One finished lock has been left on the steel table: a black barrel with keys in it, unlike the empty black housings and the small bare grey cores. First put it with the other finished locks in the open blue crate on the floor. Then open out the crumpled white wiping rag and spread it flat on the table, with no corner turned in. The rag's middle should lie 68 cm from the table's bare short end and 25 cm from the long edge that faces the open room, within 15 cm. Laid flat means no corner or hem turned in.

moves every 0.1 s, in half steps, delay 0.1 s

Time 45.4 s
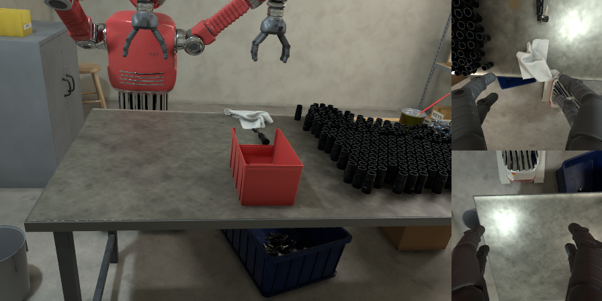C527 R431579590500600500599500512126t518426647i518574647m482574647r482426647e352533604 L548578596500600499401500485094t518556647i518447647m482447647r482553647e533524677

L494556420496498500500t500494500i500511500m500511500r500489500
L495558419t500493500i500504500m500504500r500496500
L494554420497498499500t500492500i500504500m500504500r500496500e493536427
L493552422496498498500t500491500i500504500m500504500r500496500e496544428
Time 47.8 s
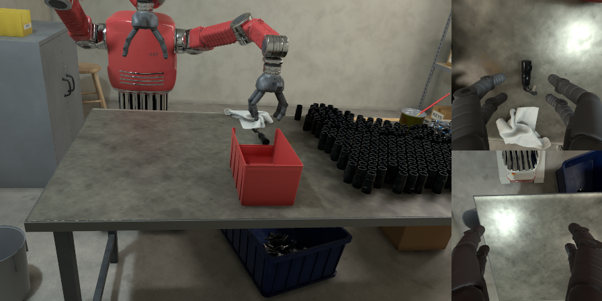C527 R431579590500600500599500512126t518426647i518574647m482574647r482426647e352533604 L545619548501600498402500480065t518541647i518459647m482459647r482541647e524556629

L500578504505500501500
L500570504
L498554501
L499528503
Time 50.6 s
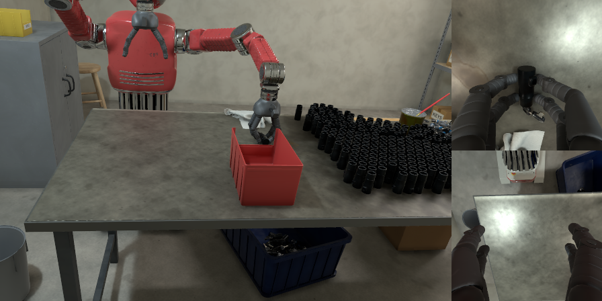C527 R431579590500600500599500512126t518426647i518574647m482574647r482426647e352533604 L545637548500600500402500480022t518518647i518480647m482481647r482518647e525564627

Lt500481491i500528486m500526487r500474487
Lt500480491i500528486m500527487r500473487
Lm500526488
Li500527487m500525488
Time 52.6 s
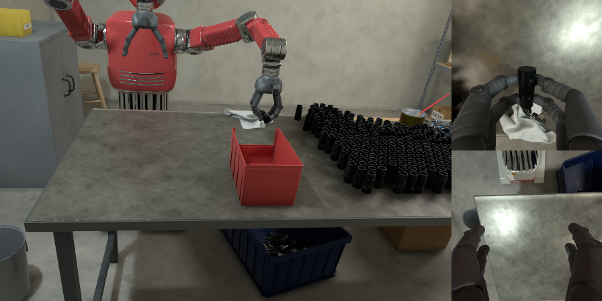C527 R431578590500600500599500512126t518426647i518574647m482574647r482426647e352533604 L544615558500600500401500489019t518517646i518482646m482483645r482517646e531550639

R500494500 L491462601500522500500
R501490502 L490474607501522502500
R499490503 L489486609501520502500
R499490503 L489494609503520501500
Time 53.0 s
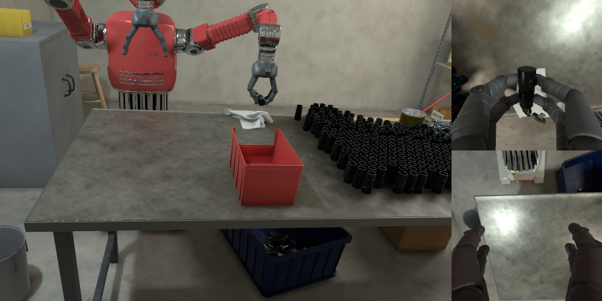C527 R431577590500600500599500512126t518426647i518574647m482574647r482426647e352533604 L541609581500600499400500506019t518517646i518482646m482483645r482517646e544546664

R498490501 L489498609503520501500
R498490501 L490498611503520501500
R499490503 L491498613501520502500
R501490502 L489498609503520501500
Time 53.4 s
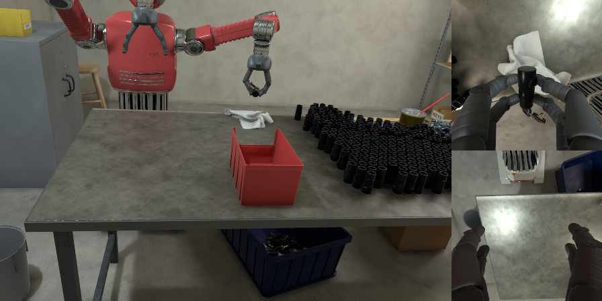C527 R431575590500600500599500512126t518426647i518574647m482574647r482426647e352532604 L538609604500600499402500521019t518517646i518482646m482483645r482517646e553557686

R501490502 L490498611502520499500
R499490503 L492498603502520499500
L494500571503514501500
R500496500 L498500539504506500500e501544513
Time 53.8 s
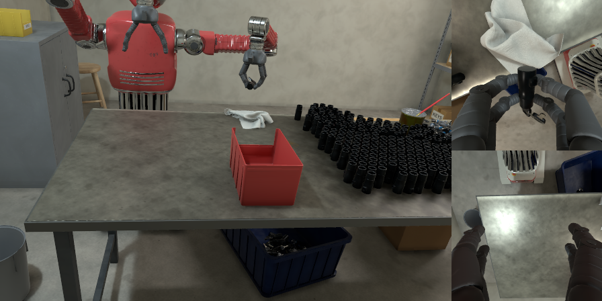C527 R431574590500600500599500512126t518426647i518574647m482574647r482426647e352532605 L536609625500600498406501534019t518517646i518482646m482483645r482517646e557584697

L500500523504504500500e500512512
R499496503 L499500522503504501500e499506510
L499500522503504501500e500506516
L498498520e500500519
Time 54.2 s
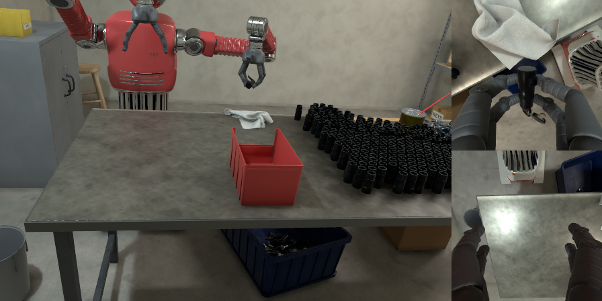C527 R431574590500600500599500512126t518426647i518574647m482574647r482426647e352531605 L536610629500600500407500537019t518517646i518482646m482483645r482517646e556587700

L498498520500504500500e501498521
L498500520500504500500e500500523
R500496500 L499500522500504500500e499502522
L498496520500504500500e499502522
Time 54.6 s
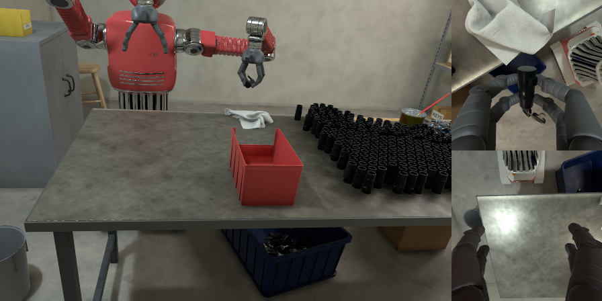C527 R431573590500600500599500512126t518426647i518574647m482574647r482426647e353532605 L535610633500600500408500540019t518517646i518482646m482483645r482517646e556587705

L497500523500504500500e498502520
R499496503 L498516543500512500500e492522545
R499494503 L498540571500520500500e481544572
R500492504 L501562572500524500500e473554584
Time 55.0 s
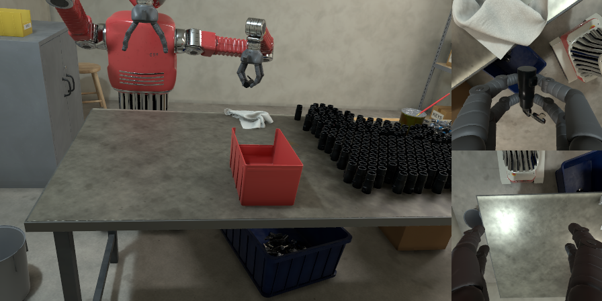C527 R431573590500600500599500512126t518426647i518574647m482574647r482426647e353531605 L535615643500600500412500548019t518517646i518482646m482483645r482517646e553592715

R499492503 L505584558500526500500e467548581
R500494500 L509596534503526501500
L510602517502524499500t500480490m500524489r500475488
R501496502 L511604507500520500500
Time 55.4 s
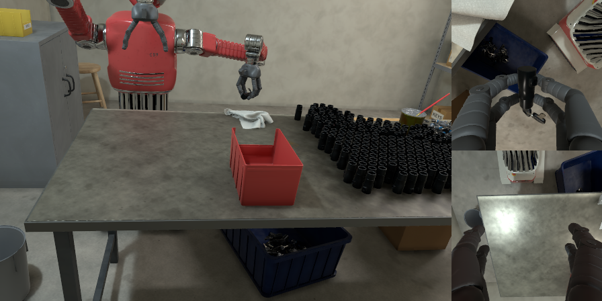C527 R431572590500600500599500512126t518426647i518574647m482574647r482426647e353531605 L536633651500600501422500562019t518517646i518482646m482483645r482517646e548599727

R498494501 L511604503498520501500
L513602502498520501500
L513602502500520500500
L513602502499520498500e492516510
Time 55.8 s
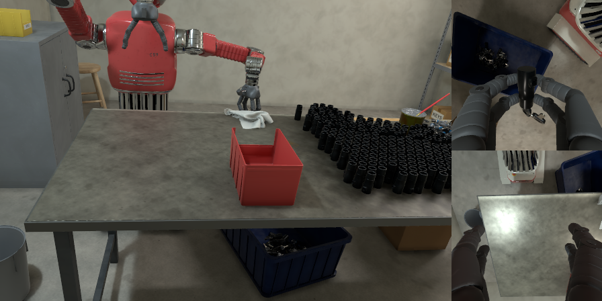C527 R431572590500600500599500512126t518426647i518574647m482574647r482426647e353531605 L539657652499600501432499574018t518517646i518482646m482483645r482516645e544603733

L513604502499520498500e494520501
R501498502 L514604501498520501500e500510493
L516602500498520501500e509500483
L518602499499520498500e514498473
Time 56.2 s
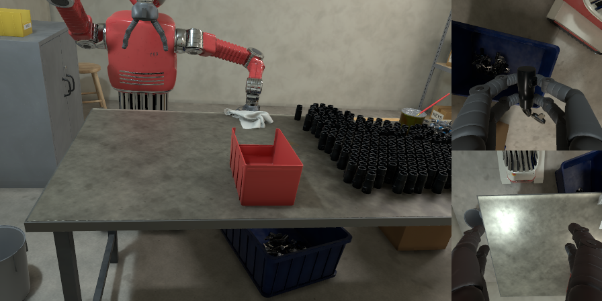C527 R431572590500600500599500512126t518426647i518574647m482574647r482426647e353531605 L542684652499600501446499584018t518517645i518482646m482483645r482516645e545605731

L521602497499520498500e518498464
L522598494498520501500e520498455
L520592495498518501500e518502449
L523588495500518500500
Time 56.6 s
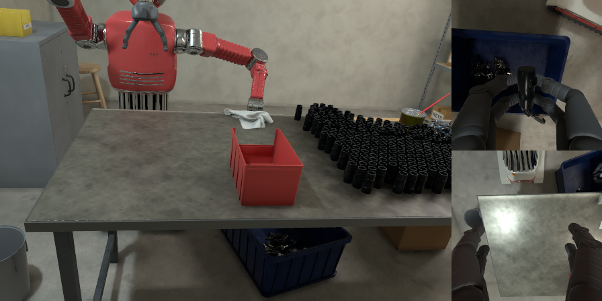C527 R431572590500600500599500512126t518426647i518574647m482574647r482426647e353531605 L547706651500600500459499591018t518517645i518482646m482483645r482516645e549605721

L526584496499518498500
L526586496497516499500e482568483
L523590495498516501500e466592495
L525598494500520500500e459598483
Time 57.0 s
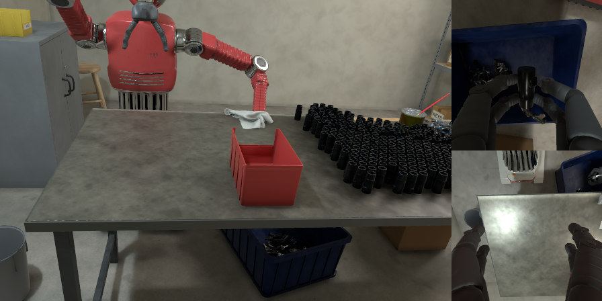C527 R431572590500600500599500512126t518426647i518574647m482574647r482426647e353531605 L553727649500600500472500596018t518517645i518482646m482483645r482516645e546618714

L528600492500520500500
L526602493500520500500
L526602493499520498500
L525596492499520498500
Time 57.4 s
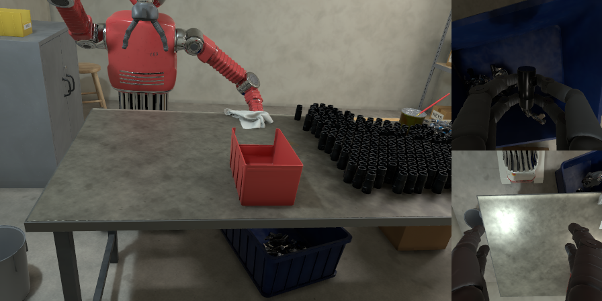C527 R431572590500600500599500512126t518426647i518574647m482574647r482426647e353531605 L559750648499600500487500599018t518517645i518482646m482483645r482516645e537637705

L522578494499516498500
L517556497499512498500
L509526499
hold
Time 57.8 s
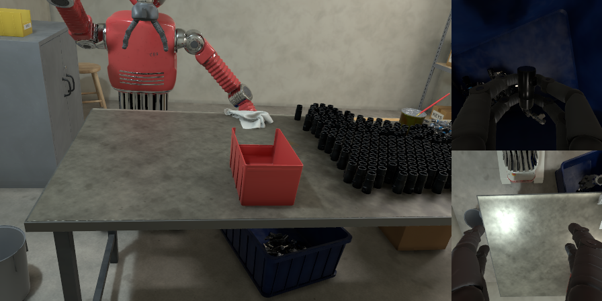C527 R431572590500600500599500512126t518426647i518574647m482574647r482426647e353531605 L563763646500600500496500600018t518517645i518482646m482483645r482516645e529646695

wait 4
R499496503
hold
R499496503
R499496503
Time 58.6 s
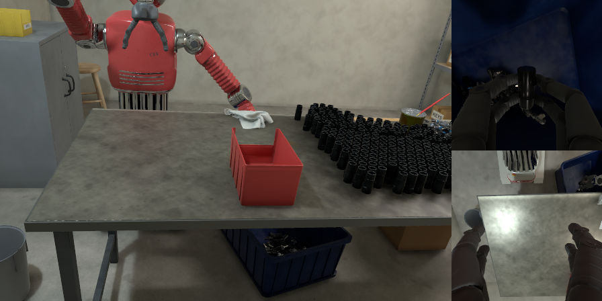C527 R431571590500600500599500512126t518426647i518574647m482574647r482426647e353531605 L563763646500600500496500600018t518517645i518482646m482483645r482516645e529646695

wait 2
R500506500e502524487 L499504503e501508502
R500518500e504554472 L500516504e499522503
R501530497e507572465 L498530504e499534503
R499538498e509580464 L499538503501500502500e497542499
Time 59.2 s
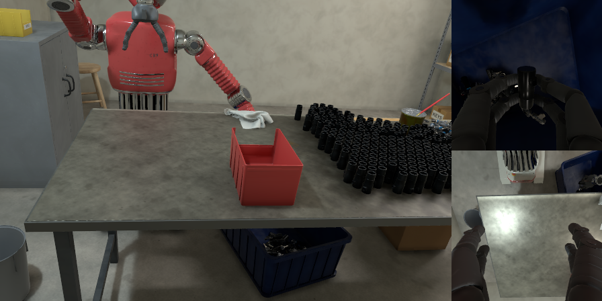C527 R431575590500600500599500512126t518426647i518574647m482574647r482426647e354541600 L563766647500600500496500600018t518517645i518482646m482483645r482516645e529650695

R500546500503500501500e509584464 L499546503e495548496
R500554500e509584464 L499552503e493550492
R500544500e507570473 L501544502e498544497
R499538503e507562477 L501536502e503540501
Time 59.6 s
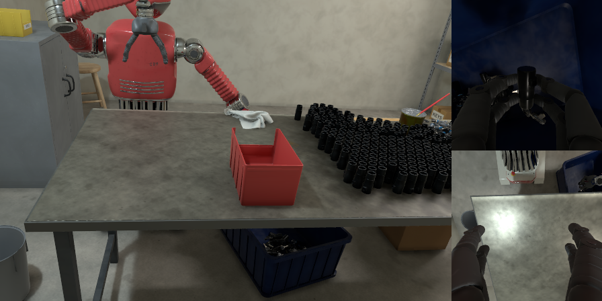C527 R432586589500600502599500512126t518426647i518574647m482574647r482426647e355558593 L563777648499600501496499600018t518517645i518482646m482483645r482516645e528661694

R499538503e508560479 L501536502e503540501
R500536500e506556480 L500534500e504538502
R499536503e508558479 L498536501e503540501
R499534503e508554481 L501536502502500499500e503538501
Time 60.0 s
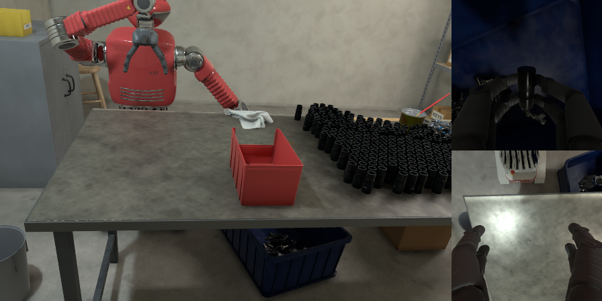C527 R431595589500600502599500512126t518426647i518574647m482574647r482426647e357571588 L563786648499600501496499600018t518517645i518482646m482483645r482516645e529669694

R501538502e506554480 L500540500e502542499
R501540502e505552481 L500540500e503542501
R499542503e503550482 L498540501e503542501
R499538503e501544483 L501538497e502540499
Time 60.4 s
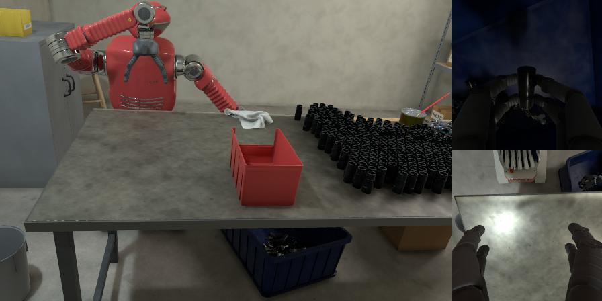C527 R432604589500600502599500512126t518426647i518574647m482574647r482426647e358583584 L563795648500600502496498600018t518517645i518482646m482483645r482516645e529678694

R499536503e501542486 L501536497e503540501
R499538503e502544485 L499540498497500499500e503540501
R498534504e501540486 L499536498e502538499
R499530505497500499500e502534487 L501530497e502534499
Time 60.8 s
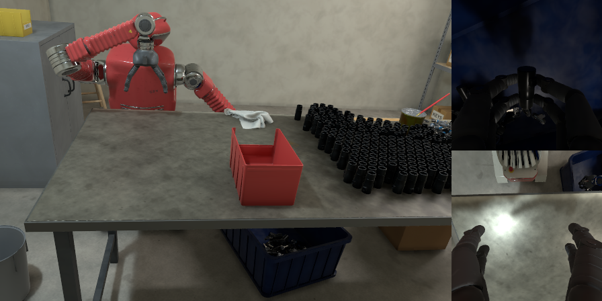C527 R431614589500600502599500512126t518426647i518574647m482574647r482426647e359592581 L562805648500600501496499600018t518517645i518482646m482483645r482516645e530687694

R500522504e503528489 L501522495e505530504
R500510504e505520492 L501512495e507522508
Re502504499 L501502497498500501500
L501496497
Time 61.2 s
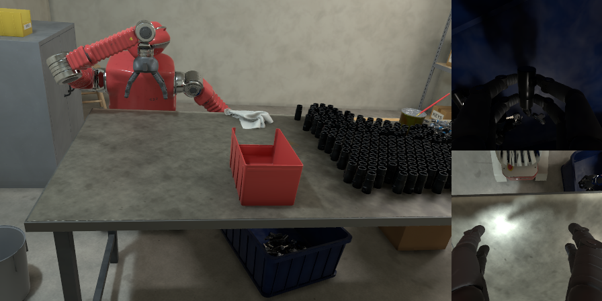C527 R431618590500600500599500512126t518426647i518574647m482574647r482426647e359596580 L563809647500600500496500600018t518517645i518482646m482483645r482516645e531692695

hold
hold
hold
L500528504
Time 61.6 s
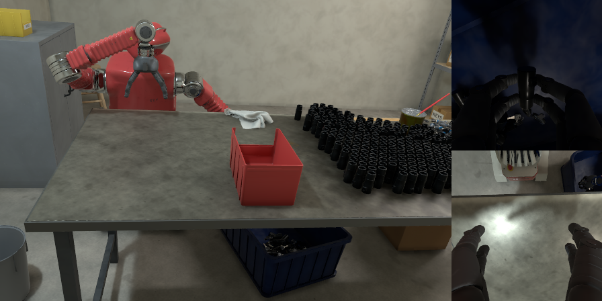C527 R431618590500600500599500512126t518426647i518574647m482574647r482426647e359595580 L563809646500600500496500600018t518517645i518482646m482483645r482516645e531692695

L500558504501500497500
L497560502
L498544501
R499496503 L500528500
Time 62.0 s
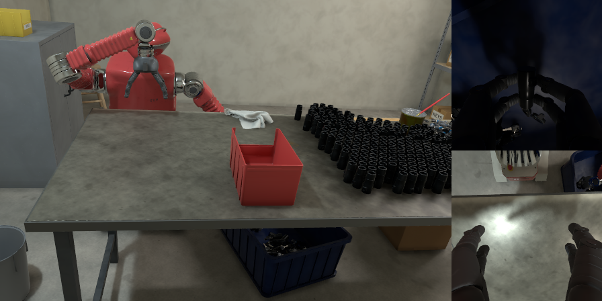C527 R431618590500600500599500512126t518426647i518574647m482574647r482426647e359595580 L563819647500600500496500600018t518517645i518482646m482483645r482516645e526698687

L500516500
L501506502
hold
L500498500
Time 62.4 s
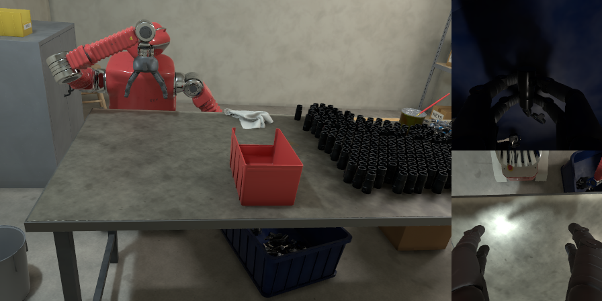C527 R431617590500600500599500512126t518426647i518574647m482574647r482426647e359595580 L563823647501600500496500600018t518517645i518482646m482483645r482516645e523701681

hold
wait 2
L499498498
hold
hold
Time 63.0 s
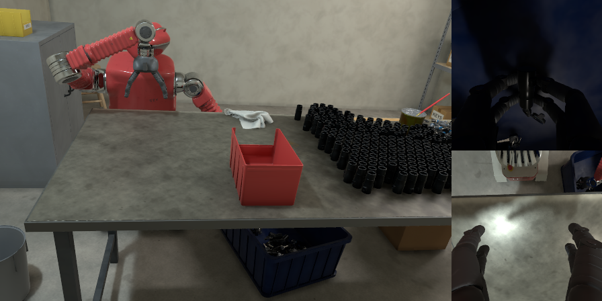C527 R431618590500600500599500512126t518426647i518574647m482574647r482426647e359595580 L563824647501600500496500600018t518517645i518482646m482483645r482516645e523701681

hold
L498498501t500490496i500515495m500513496r500487496
L498500501t500501500i500501500m500501500r500499500
L500500500i500499500m500499500r500501500
hold
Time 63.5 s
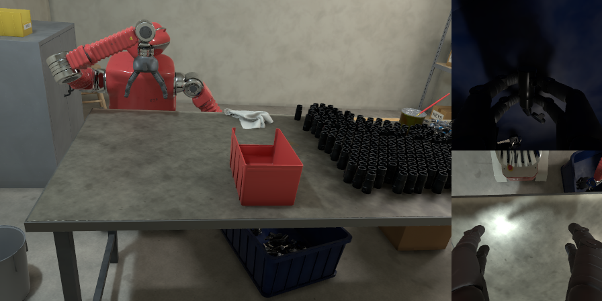C527 R431618590500600500599500512126t518426647i518574647m482574647r482426647e359595580 L563824647501600500496500600022t518519646i518481646m482482646r482518646e523701681

Lt500500499i500499500
L500496500i500499500m500499500r500500499
L500482500t500504500i500495500m500495500r500505500
L500464500t500510500i500490500m500490500r500511500
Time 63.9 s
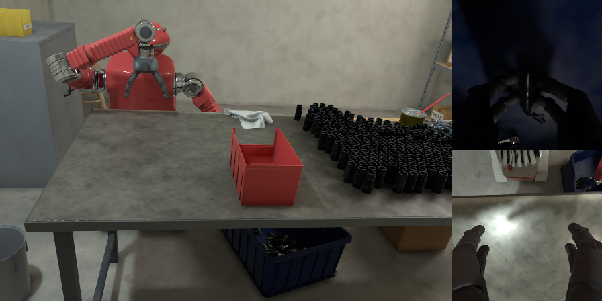C527 R431618590500600501599500512126t518426647i518574647m482574647r482426647e359595580 L563823647501600500496500600025t518520645i518479646m482480646r482520646e524700683

L500442500t500511501i500489500m500489500r500512501
L500426500i500493501r500508501
L500416500
L498418501
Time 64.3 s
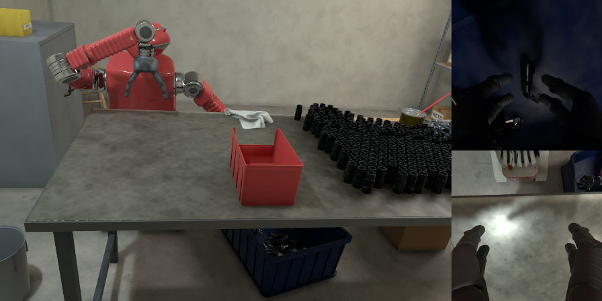C527 R431618590500600501599500512126t518426647i518574647m482574647r482426647e359595580 L563808647501600500496500600046t518531646i518469647m482469646r482531647e531691696

L498428501
L498446501
L500468500
L500490500
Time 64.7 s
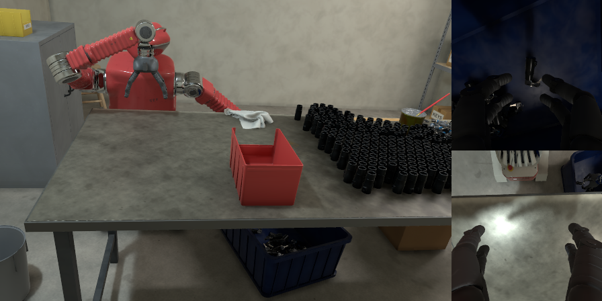C527 R431618590500600501599500512126t518426647i518574647m482574647r482426647e359595580 L562796647501600500496500600046t518531646i518469647m482469646r482531647e537682703

hold
hold
L500496500
R499490503498500501500e501496502 L501490497e502494499
R499476505e501482506 L500478496498500501500e502484499
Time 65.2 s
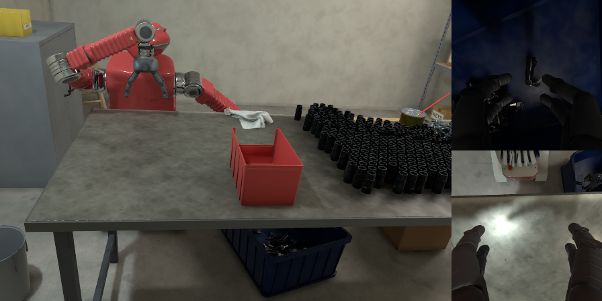C527 R431617590500600500599500512126t518426647i518574647m482574647r482426647e359595580 L562796647501600500496500600046t518531646i518469647m482469646r482531647e537682703

R500464507e498468513 L500466496e498474501
R500454504499500498500e498460515 L501456497e499466503
R499448503e499456517 L500450500500500500500e501460506
R499450503e500458516 L500450500e501460506
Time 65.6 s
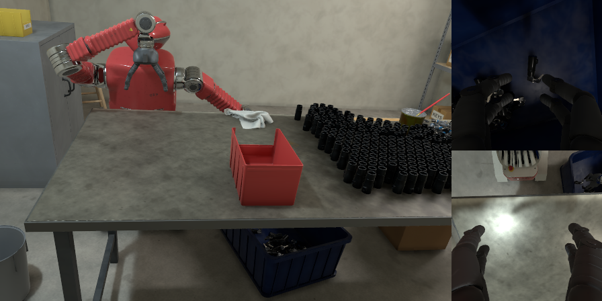C527 R431609591500600499599500512126t518426647i518574647m482574647r482426647e359589582 L563788645500600499496501600046t518531646i518469647m482469646r482531647e537677703

R499454503498500501500e499460514 L500456500e499464505
R500462500e498464513 L500462500e497468502
R500462500e498464513 L500462500e497468502
R499460503e498464513 L500460500e497468502
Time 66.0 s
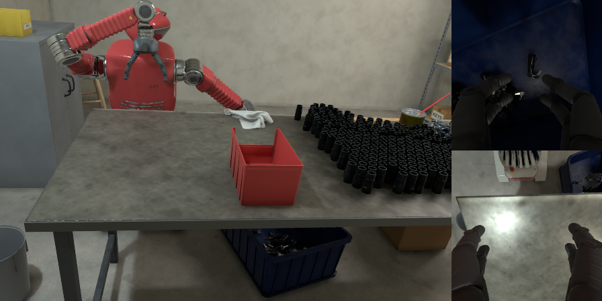C527 R431598591500600499599500512126t518426647i518574647m482574647r482426647e359577587 L563777645500600499496501600046t518531646i518469647m482469646r482531647e537666704

R499462503e497464511 L499462503e495468503
R500460500e497462514 L501460502e495466503
R498458501e498460513 L500458500e495466503
R501458502e498462513 L498458501e496466505
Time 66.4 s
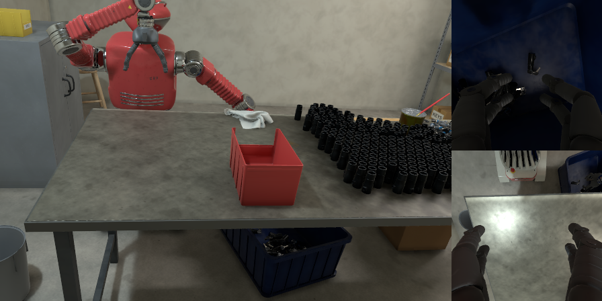C527 R431590591500600499599500512126t518426647i518574647m482574647r482426647e359569590 L563769645500600499496501600046t518531646i518469647m482469646r482531647e536659705

R500462500e498464513 L499462503e495466503
R501462502e497464511 L499462503e497466502
R500460500e497464511 L500460500e497466502
R498462501e499466510 L500460504e495468503
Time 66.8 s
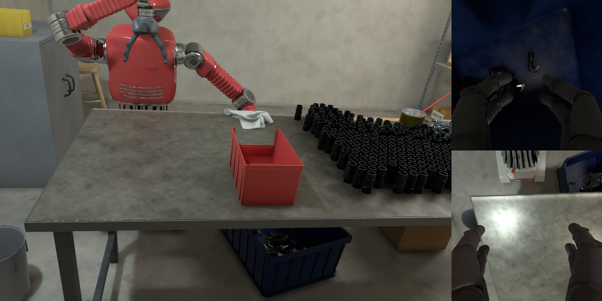C527 R431582591500600499599500512126t518426647i518574647m482574647r482426647e359560592 L563760645500600499496501600046t518531646i518469647m482469646r482531647e536651705

R500462500502500499500e499464510 L500460504e495466503
R500462500e498462513 L499462503e495466499
R500472500e496466509 L498470504e490472495
R499484498500500500500e499480505 L500482504502500499500e490484495
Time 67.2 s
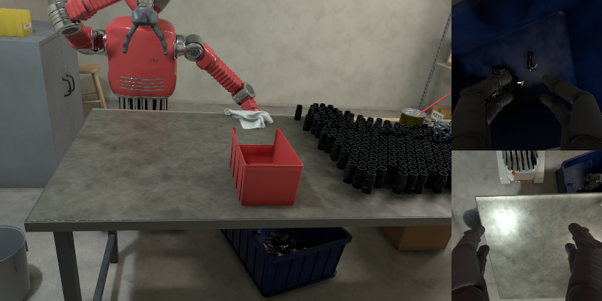C527 R431575591500600500599500512126t518426647i518574647m482574647r482426647e358552595 L563753646500600499496501600046t518531646i518469647m482469646r482531647e534644705

R499494498 L499494503
hold
hold
hold
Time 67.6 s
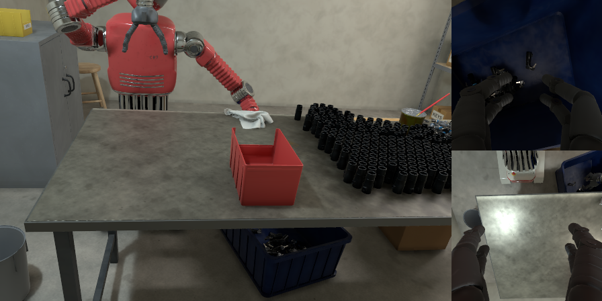C527 R431574590500600500599500512126t518426647i518574647m482574647r482426647e358552595 L562753647501600500496500600046t518531646i518469647m482469646r482531647e533644705

hold
R501496502t500502500i500498500m500498500r500502500 L483464503500508500500
Rt500506500i500494500m500494500r500506500 L465432505500514500500
Rt500509500i500491500m500491500r500509500 L454412505500518500500
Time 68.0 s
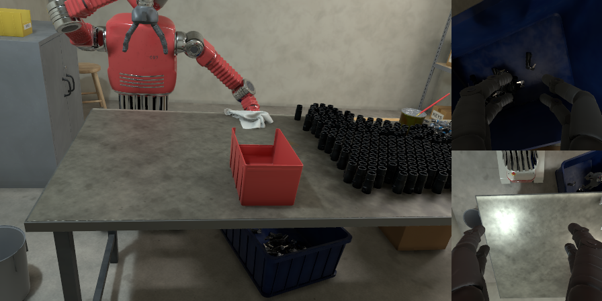C527 R431574590500600500599500512126t518429647i518571647m482571647r482429647e358552595 L559746647501600500502500600046t518531646i518469647m482469646r482531647e537638710

R500498500500498500500t500510500i500490500m500490500r500510500 L448406503501520502500
R501502495497492495500t500509500i500490500m500490500r500510500e484498500 L447402504499520503500
R500506488491486489500t500507500i500490500m500490500r500510500e466490502 L445402505499520503500
R500510484488482484500t500506500i500489500m500489500r500511500e456492501 L444400504501522502500
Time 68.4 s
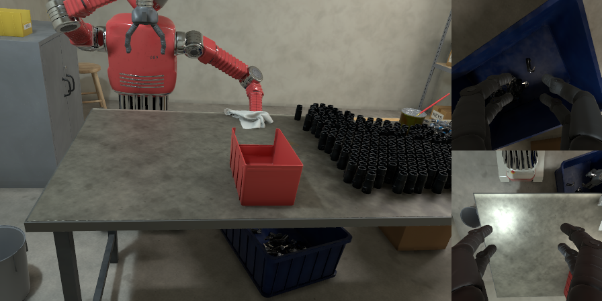C527 R432575588504600497598496518101t518441647i518558647m482558647r482442647e355551595 L547725648501600500517500599046t518531646i518469647m482469646r482531647e545622717

R500512481487478482500t500505500i500489500m500489500r500511500e453496500 L447402504501522502500
R502516480489478481500t500506500i500489500m500489500r500511500e457508495 L449404505501522502500
R502514480489476481500t500507500i500489500m500489500r500511500e460522492 L451400504501522502500
R502514480486476480500t500508500i500489500m500489500r500511500e463532489 L454396505500522500500
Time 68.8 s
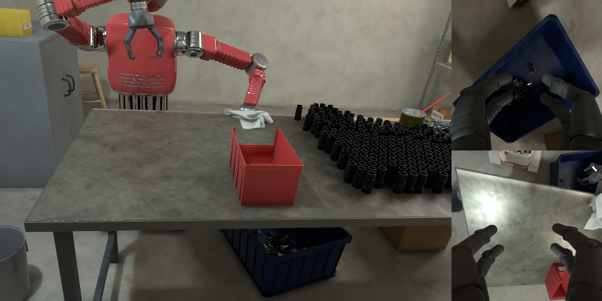C527 R433579584519598490592485535081t518448647i518545647m482545647r482455647e346552594 L535704648500600500534500594046t518531646i518469647m482469646r482531647e549608721

R501516478486478480500t500508500i500489500m500489500r500511500 L461396505500520500500
R500514481487478482500t500509500i500488500m500488500r500512500 L469394502501520502500
R500512481487476482500t500509500i500489500m500489500r500511500 L475392501501522502500
R504514479487476482500t500509500i500495500m500495500r500505500e470550490 L481390500500522500500
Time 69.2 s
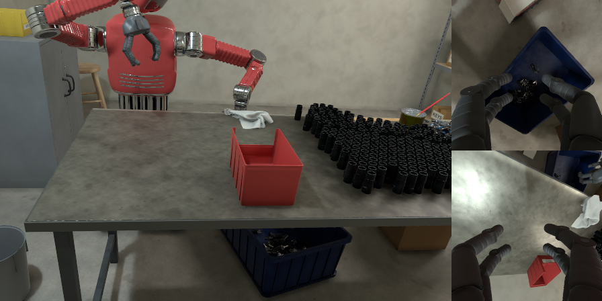C527 R433582579533593486583478551060t518458647i518534647m482534647r482466647e340558592 L528684649500600500547500588046t518531646i518469647m482469646r482531647e547607726

R503516477486478480500t500509500i500496500m500496500r500504500e473554490 L487390501500522500500
R501516478486478480500 L491388501501522502500
R501514478489476481500t500506500 L495388499501520502500
R501516478489478481500t500502499i500498499m500498499r500502499 L495390499500520500500e511488479
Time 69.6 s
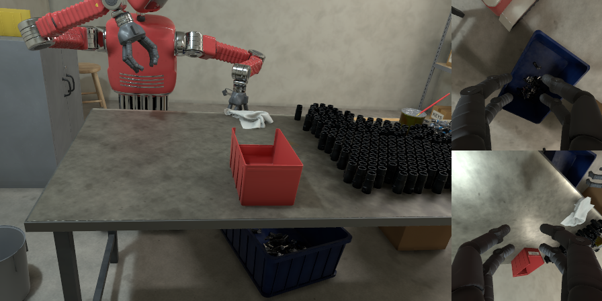C527 R435587573551585485567472569044t518468647i518528647m482528647r482472647e331572590 L525657649500600500562500578046t518531646i518469647m482469646r482531647e546606728

R502516480487478482500t500506499i500491498m500491498r500509498 L495388499500520500500
R501516478487476482500t500503500i500500499m500500499r500500499 L496386500500522500500
R503516477486478480500t500502500i500502500m500502500r500498500 L498388497501522502500e521464462
R503516477486478480500 L497388488501522502500e526450454
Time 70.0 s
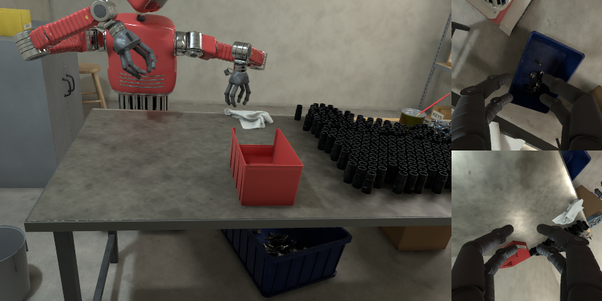C527 R436591568564575487550472582037t518472647i518526646m482526646r482474646e325582591 L524633649500600500574500567046t518531646i518469647m482469646r482531647e550601721

R501514478487476482500 L497390476501524502500
R503516477489476481500 L503406451501528502500
R503516477489478481500 L507424426500528500500
R501516478487478482500 L508450409500528500500
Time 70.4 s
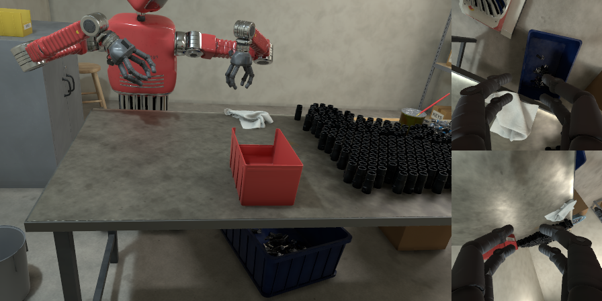C527 R437594563576564493530474592039t518472646i518528646m482528646r482472646e322593592 L524613638500600500586500551046t518531646i518469647m482469646r482531647e556589705

R503516477487478482500 L511474398498526501500
R503516477487478482500 L513492394498522501500
R503516477486476480500 L515502393497522499500
R503516477486476480500 L515506393497522499500
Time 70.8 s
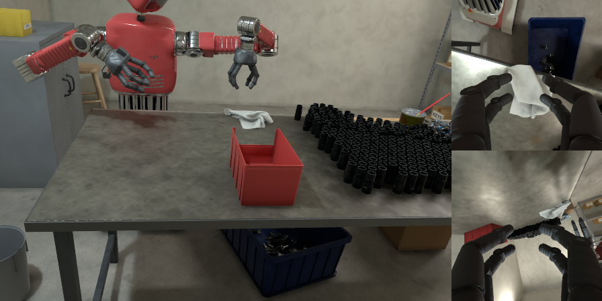C527 R437598558585553502510480598039t518472646i518528646m482528646r482472646e323603593 L527610615500600501594500533046t518531646i518469647m482469646r482531647e556576687

R505516478487478482500 L517506392497520499500
R505514478487478482500 L517508392497520499500e481470418
R504516479486476480500 L516514395497520499500e477474418
R504518479487476482500 L513542417498516501500
